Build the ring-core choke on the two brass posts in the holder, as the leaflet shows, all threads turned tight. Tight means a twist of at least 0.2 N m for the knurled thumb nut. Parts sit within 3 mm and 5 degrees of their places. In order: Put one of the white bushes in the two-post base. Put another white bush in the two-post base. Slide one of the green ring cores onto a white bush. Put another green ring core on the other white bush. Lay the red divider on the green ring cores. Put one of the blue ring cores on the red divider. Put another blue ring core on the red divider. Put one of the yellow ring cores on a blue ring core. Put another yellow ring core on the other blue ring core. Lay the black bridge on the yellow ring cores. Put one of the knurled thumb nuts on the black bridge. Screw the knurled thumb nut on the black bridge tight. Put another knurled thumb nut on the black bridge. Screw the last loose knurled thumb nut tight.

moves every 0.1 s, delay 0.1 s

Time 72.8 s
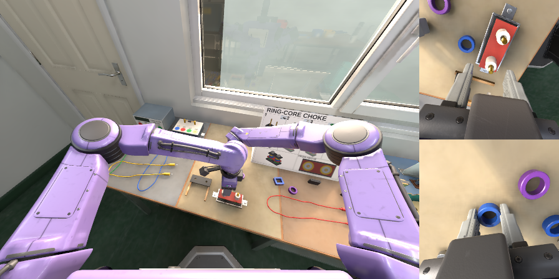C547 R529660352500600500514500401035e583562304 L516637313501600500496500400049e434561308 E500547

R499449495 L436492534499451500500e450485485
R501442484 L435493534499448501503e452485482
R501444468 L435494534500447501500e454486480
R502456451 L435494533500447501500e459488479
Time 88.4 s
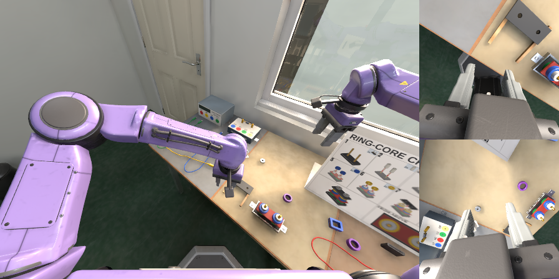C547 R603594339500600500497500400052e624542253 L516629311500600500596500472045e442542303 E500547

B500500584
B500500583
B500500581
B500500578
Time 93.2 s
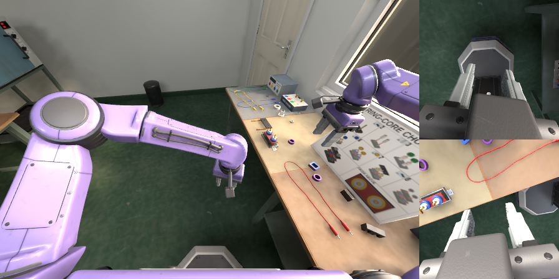C547 R604594339500600500497500400052e623542258 L517629311500600500596500472045e440542302 E500547

B506500476
R501500499 B508500466
B509500457
R501500498 L501500499500501500500 B511499448
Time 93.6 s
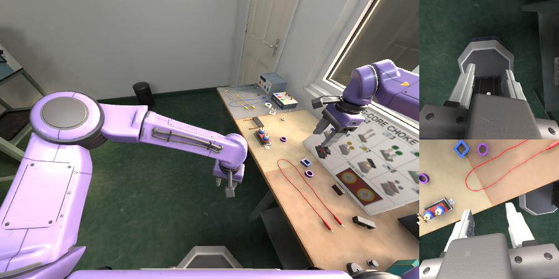C547 R604594338500600500497500400052e623542258 L517629311500600500596500472045e438542300 E500547

R501500499 B513499440
L501500500 B515499435
B517499430
B518499424
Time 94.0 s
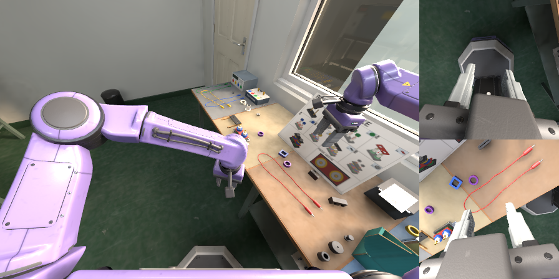C547 R604594338500600500497500400052e623542259 L517629311500600500596500471045e438542299 E500547

R501500499 B518499420
R501500499 B518498419
L501500499 B519498419
B519498420
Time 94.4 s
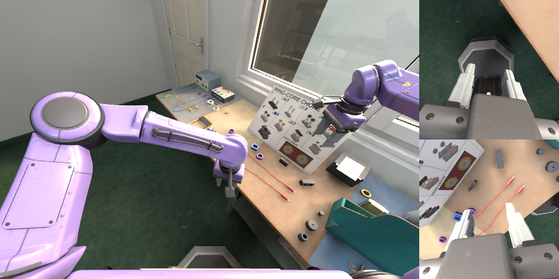C547 R604594338500600500497500400052e623542259 L517629311500600500596500471045e437542298 E500547

L500500500 B518498422
B517498425
B516499430
B515499435
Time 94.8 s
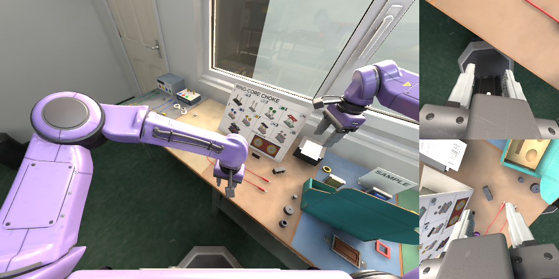C547 R604594338500600500497500400052e623542259 L517629311500600500596500471045e438542299 E500547

B513499441
B512499448
R499500500 B510499457
B508499467
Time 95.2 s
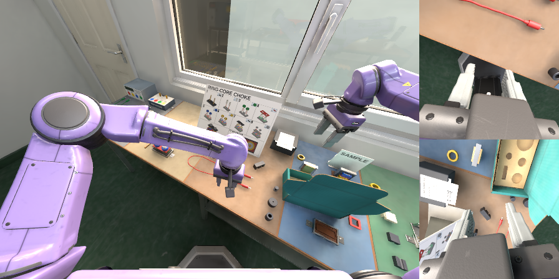C547 R604594338500600500497500400052e623542258 L517629311500600500596500471045e438542300 E500547

L499500500 B505499477
R498499500 B503499487
R497499501 L498500500
R498499501
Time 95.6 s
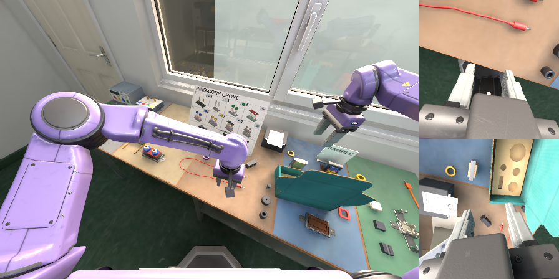C547 R604594338500600500497500400052e623542257 L517629311500600500596500471045e440542301 E500547

hold
hold
hold
R510505499500498499500 B500500500
